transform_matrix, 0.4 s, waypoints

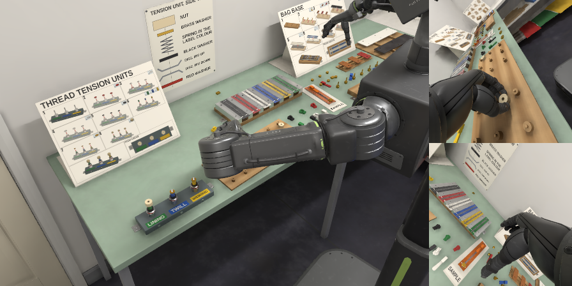R 442 -359 291, 0 0 -100, 100 0 0, 81, tips 13 -10 103, 18 89 104, 3 90 105, -11 90 102, -24 88 86. L 447 116 21, 0 0 -100, -10 100 0, 13, tips 13 -26 104, 20 -53 105, 5 -51 105, -8 -33 50, -17 -33 46. Base. Camera -157 873 933, 54 -53 -65, -72 -69 -4
right matrix: 0.000 1.000 -0.002 0.442 1.000 0.000 0.002 -0.359 0.002 -0.002 -1.000 0.291; gripper: 0.081; thumb: 0.013 -0.010 0.103; index: 0.018 0.089 0.104; middle: 0.003 0.090 0.105; ring: -0.011 0.090 0.102; little: -0.024 0.088 0.086
left matrix: -0.995 -0.100 0.002 0.447 -0.100 0.995 0.003 0.116 -0.002 0.003 -1.000 0.021; gripper: 0.013; thumb: 0.013 -0.026 0.104; index: 0.020 -0.053 0.105; middle: 0.005 -0.051 0.105; ring: -0.008 -0.033 0.050; little: -0.017 -0.033 0.046
base: 0.000 0.000 0.000

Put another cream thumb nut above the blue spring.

right matrix: 0.000 1.000 -0.001 0.442 1.000 0.000 0.002 -0.358 0.002 -0.001 -1.000 0.291
left matrix: -0.980 -0.200 0.000 0.448 -0.200 0.980 0.003 0.117 -0.001 0.003 -1.000 0.040; gripper: 0.000; thumb: 0.014 -0.035 0.101; index: 0.019 -0.048 0.104; middle: 0.005 -0.047 0.103; ring: -0.008 -0.034 0.048; little: -0.018 -0.034 0.043
